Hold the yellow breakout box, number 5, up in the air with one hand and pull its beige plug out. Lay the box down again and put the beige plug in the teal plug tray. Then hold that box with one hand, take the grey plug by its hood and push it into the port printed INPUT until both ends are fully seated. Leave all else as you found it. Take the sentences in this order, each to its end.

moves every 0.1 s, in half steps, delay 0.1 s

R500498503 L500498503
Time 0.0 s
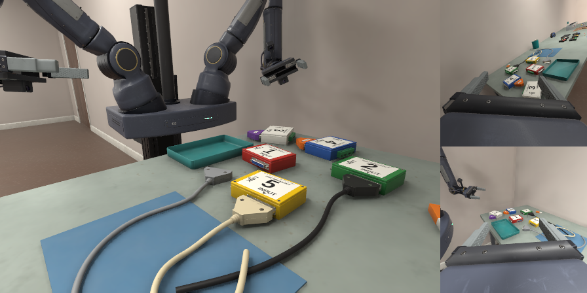C518 R429500379600507507508487401110e371438427 L550508453498507400409540504110e550427525

R500504503 L500504503
R500518503e500518500 L500518503e501520499
R499534501e500536500 L501536501e500536500
R499546501e499546499 L499548501e504548498
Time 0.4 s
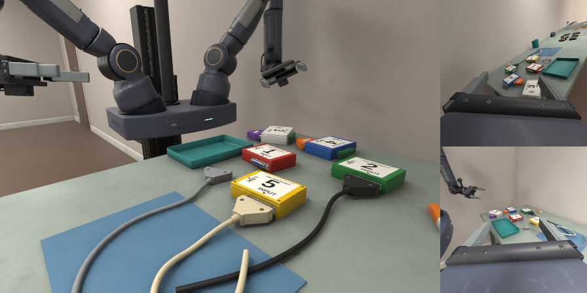C518 R429504379600507507508487401110e370439427 L551511453499507400409540504110e551428525

R500546503e497546497 L499548501e508548494
R500544503e499544499 L500544503e506544497
R500542503e500542500 L500542503e501542499
R499532501e503536503 L499532501e493534505
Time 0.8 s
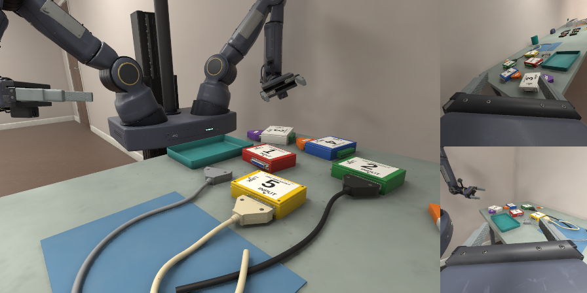C518 R429514379600507507508487401110e370450426 L551521453499507400409540504110e552439524

R499518501e506526505 L499518501e485522510
hold
R500498503
hold
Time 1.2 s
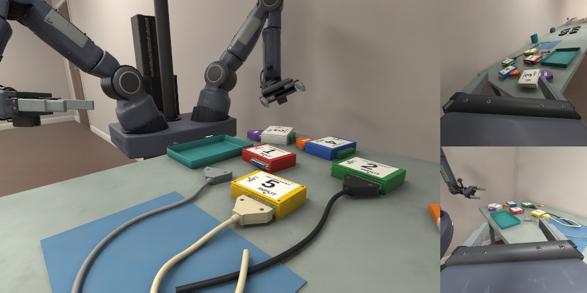C518 R429517379600507507508487401110e371455427 L550524453498507400409540504110e550444526

hold
R501500501
R508498500499498501500 L497500494500502500500
R518496495497498506462 L495502482503504500500
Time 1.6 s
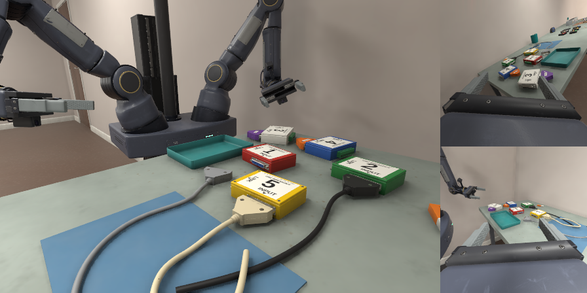C518 R430518379599507508509487401110e371455427 L550525452498507400409540505110e550444525

R541494486498494514500 L487504455507508501500
R566492476497490521500 L480504430511512502500
R582490470495486526500 L477504413514514505500
R591486467494486530500 L472506403517516505500
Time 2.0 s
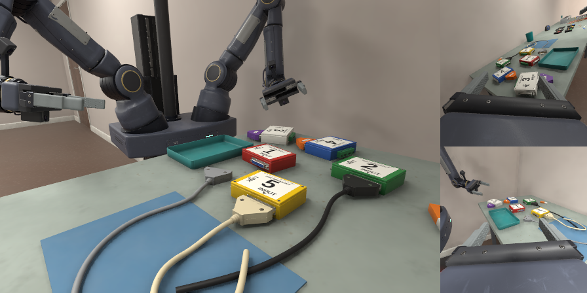C518 R440516375597519513516486402104e375453425 L547526441491513401409538513110e549443522

R594486467494486533500 L469506401517518505500
R592488465494486530500 L471506402516518504500
R592488465494486530500 L471506402516518504500
R589488465494486530500 L472504403516516504500
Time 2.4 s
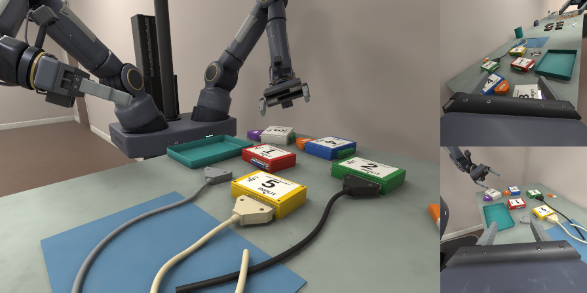C518 R461514367588541523530488406072e384452419 L541527419477525406410533530110e548444512

R589486465494486530500 L472504403517516505500
R589490465494486530500 L472504401517518505500
R589500465493486531500 L472504401516518504500
R588510467494486530500 L472506403516516504500
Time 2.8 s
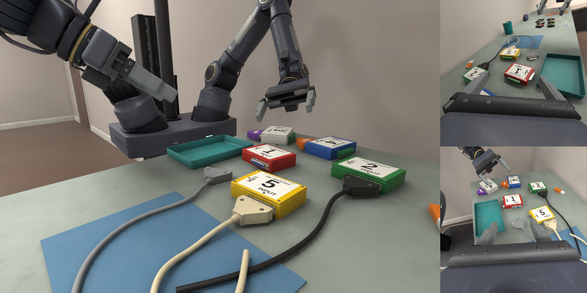C518 R480512359574561530543493410072e398455409 L535528397464535413414525545110e548447500

R582518467495488528500 L472506403516516504500
R570522472495490526500 L474506405516516504500
R552516482495492517500 L474510402516518504500
R527508492497496509500 L474514408516518504500
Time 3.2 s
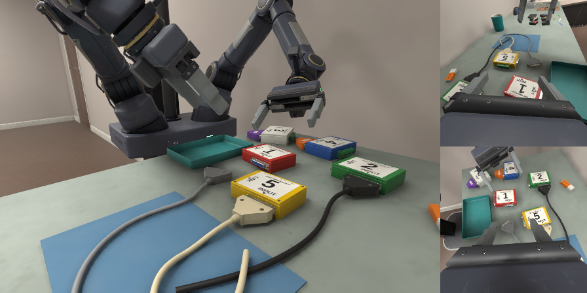C518 R497516352557575534552500415072e420464399 L529530375452543423420516558110e545454482

R508502497 L474520408516516504500
L474524408516516504500
L479522423513514504500
L482520434511512502500
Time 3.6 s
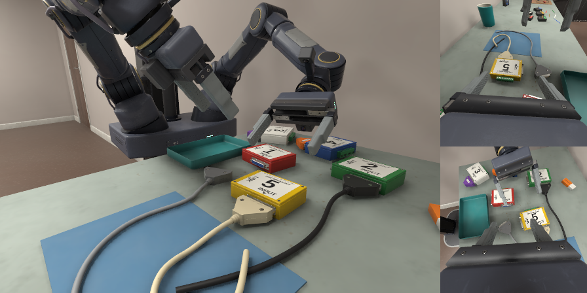C518 R499517351554577534553500415072e425467397 L524535354442550436429506570110e537470462

L487514450509508503500
L490508466506504503500
L497502486501502501500
hold
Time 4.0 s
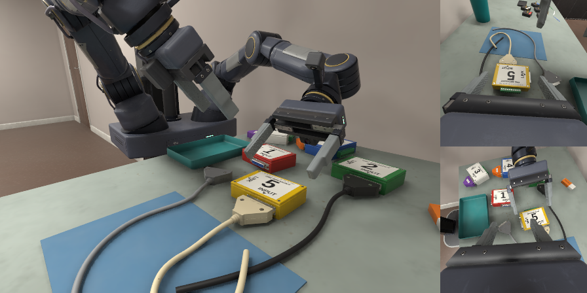C518 R499517351555577534553500415072e425466398 L521538345437553443433500574110e532489451

R502498504 L501498501
hold
hold
hold
hold
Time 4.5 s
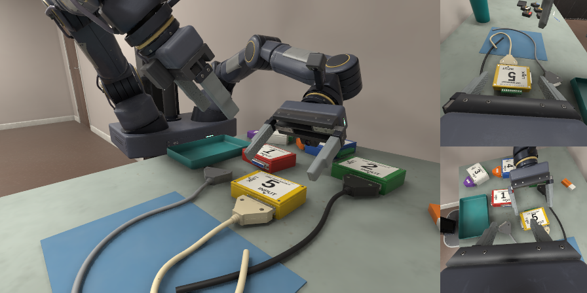C518 R499517351555576534553500415072e425466398 L521538344437553443433500574110e532492450

hold
R499496504 L499496507
L499494507
hold
hold
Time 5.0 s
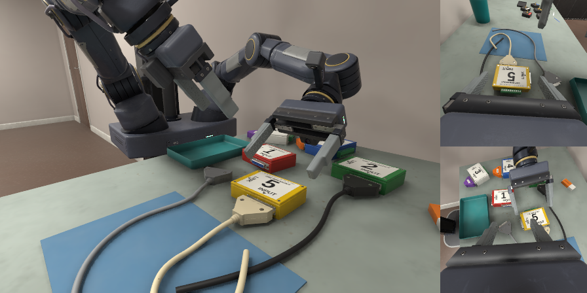C518 R499517351555576534553500415072e425466398 L521538345437553443433500574110e532490451

hold
R502498504 L499502501
L493506499
L488516495
L484524491
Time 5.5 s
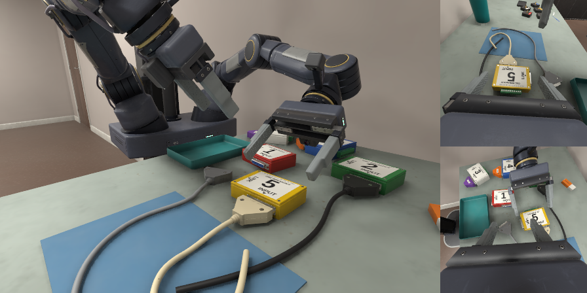C518 R499517352555576534553500415072e425466398 L521539344437553443433500574110e531491450

L487534493
L493534499
R500498503 L500526503
L500516503
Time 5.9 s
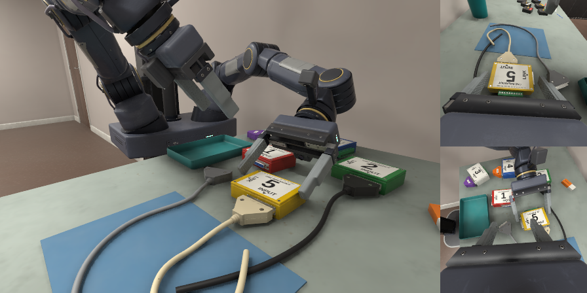C518 R499517352555576534553500415072e425466398 L518545342437553443433500574110e530497448

L499508504
hold
hold
L500496503500500500460
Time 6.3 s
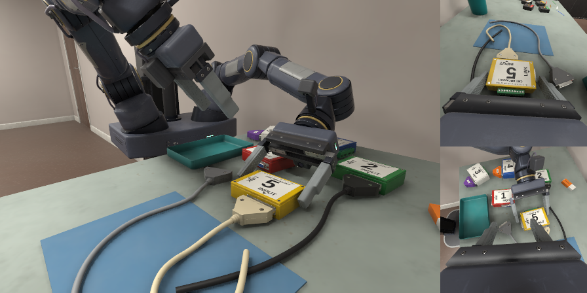C518 R499517351555576534553500415072e425466398 L518548342437553443433500574110e530499448

L500498503500500500460
L502498504500500500460
hold
L499496504499500501460
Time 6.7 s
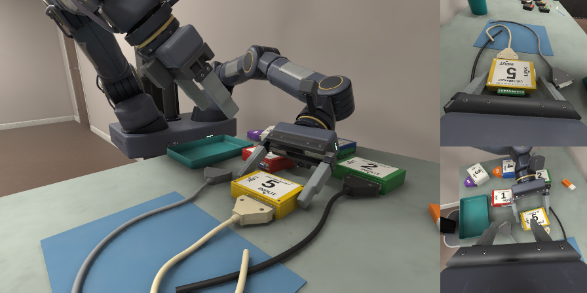C518 R499517351555576534553500415072e425466398 L518548342437553443433500574102e530499448

L499496504499500501490
L500496503500500500490
L500498503499500499490
hold
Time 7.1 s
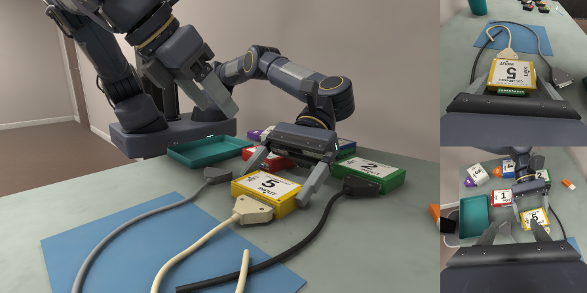C518 R499517351555576534553500415072e425466398 L518548342437553443433500574102e530499448

hold
hold
hold
L499490504
L499480504
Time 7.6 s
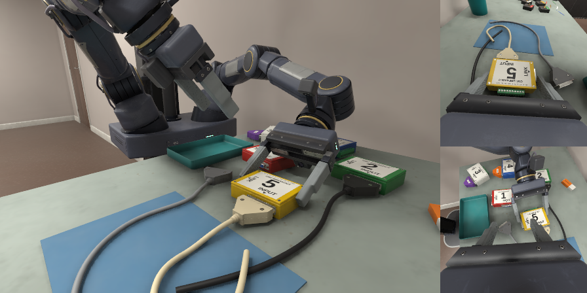C518 R499517351555576534553500415072e425466398 L518548342437553443433500574102e530499448

L497456509499502501500
L498438517500504500500
L494422533500508500500
L488422551499512501500e501422523
